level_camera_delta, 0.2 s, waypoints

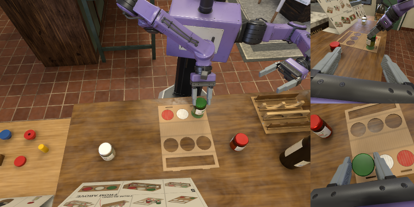R 185 688 462, 1 79 -61, -100 0 -2, 51. L 461 614 511, -90 26 -35, -33 14 94, 94. Base. Camera 793, -2 83 55, 100 2 0

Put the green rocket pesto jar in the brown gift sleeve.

R501499501500451500490 L500500500
